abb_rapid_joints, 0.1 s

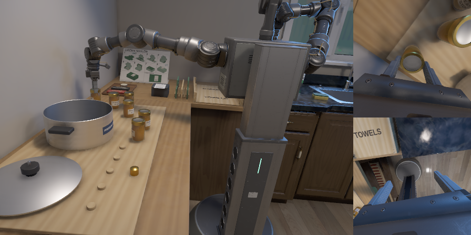R joints 139 28 -97 132 -71 43 -161, 352 -161 335, 0 0 -100, 0 -100 0, 110. L joints -58 114 -53 40 43 56 -104, 273 875 108, 0 0 -100, -92 -39 0, 58. Torso joints 748. Base. Camera -1102 469 508, 93 -6 -37, -4 -100 7
T_ROB_R: MoveAbsJ [139.2,27.7,-97.1,131.5,-70.5,42.7,-161.3], vmax, fine, tool0;
T_ROB_R: g_MoveTo 110.0;
T_ROB_L: MoveAbsJ [-57.5,114.2,-53.0,40.2,42.5,56.1,-104.4], vmax, fine, tool0;
T_ROB_L: g_MoveTo 58.0;
Set_torso [748.1];
Set_base [0.0,0.0,0.0];

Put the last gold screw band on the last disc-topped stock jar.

T_ROB_R: MoveAbsJ [139.3,27.6,-97.0,131.4,-70.6,42.9,-161.3], vmax, fine, tool0;
T_ROB_L: MoveAbsJ [-58.6,113.7,-53.4,38.7,46.0,55.9,-117.8], vmax, fine, tool0;
T_ROB_L: g_MoveTo 73.0;
Set_torso [747.1];
